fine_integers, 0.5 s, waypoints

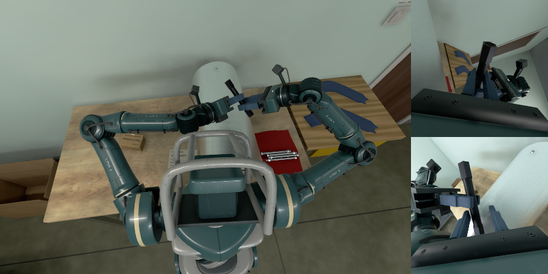R 361 -152 1192, 32 78 -54, 79 -54 -30, 43. L 372 -130 1214, 49 -86 -15, -45 -40 80, 17. Base. Camera -54 28 1728, 48 -5 -87, -11 -99 -1
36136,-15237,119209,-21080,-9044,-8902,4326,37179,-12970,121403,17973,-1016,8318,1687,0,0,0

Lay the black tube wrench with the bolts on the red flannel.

36095,-15278,119261,-21107,-9233,-8817,0,37194,-13015,121513,17965,-1015,8320,121,-2,-11,0
